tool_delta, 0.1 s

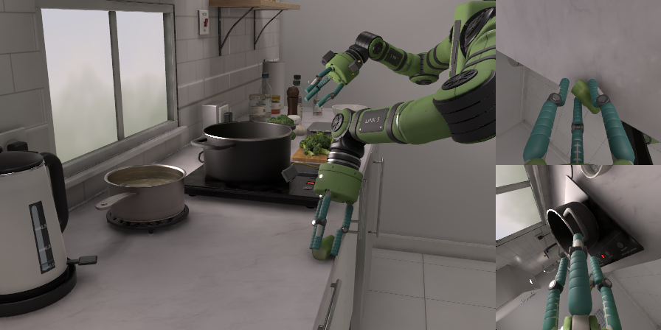R 182 201 1430, -72 60 -34, 41 77 50, 46. L 136 394 864, -28 86 -42, -49 25 84, 35. Camera 422, 0 27 96, 100 0 0

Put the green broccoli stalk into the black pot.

L512494478500500500496
